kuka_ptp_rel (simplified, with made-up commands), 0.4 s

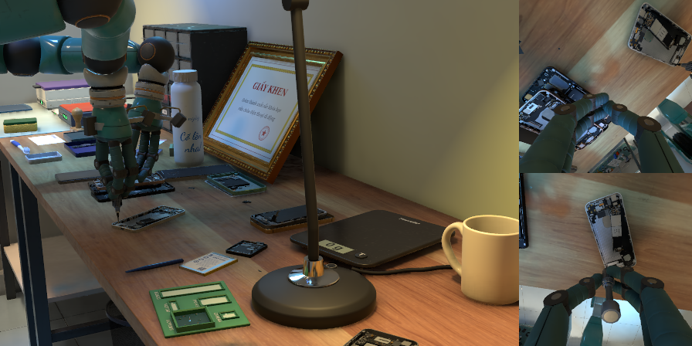R joints 123 52 -98 107 97 -70 155, 473 -74 65, 0 0 -100, 24 -97 0, 4, tips 0 -11 144, 12 10 146, -12 11 146. L joints 100 38 -64 66 -84 96 -88, 552 70 52, -28 -13 -95, -70 -65 29, 0, tips 0 5 145, 12 -3 147, -12 -5 146. Torso joints 382. Base. Camera 172 -1256 391, 43 87 -25, 90 -45 -2

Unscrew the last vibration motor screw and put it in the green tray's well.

R: PTP_REL {A1 0.17, A2 0.20, A3 0.12, A4 0.18, A5 0.16, A6 -0.17, A7 -0.01}
R: GRIP(0.0)
